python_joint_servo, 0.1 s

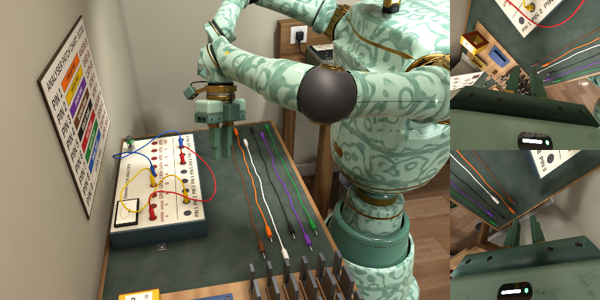R joints 121 31 -110 105 135 -114 35, 474 -191 200, 6 -30 -95, 94 -30 16, 21. L joints 114 23 -101 93 137 -130 58, 509 160 218, 11 38 -92, -81 -51 -30, 21. Torso joints 328. Base. Camera 576 848 699, -9 -82 -56, -99 15 -6
right.servo_j([2.106, 0.548, -1.926, 1.826, 2.356, -1.981, 0.609])
right.gripper.move(0.021)
left.servo_j([1.989, 0.401, -1.766, 1.626, 2.400, -2.262, 1.019])
left.gripper.move(0.021)
torso.move(0.328)
base.move(0.000, 0.000, 0.000)

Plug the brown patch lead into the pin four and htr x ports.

right.servo_j([2.064, 0.426, -2.038, 1.828, 2.358, -2.048, 0.645])
left.servo_j([1.963, 0.423, -1.882, 1.715, 2.445, -2.345, 0.959])
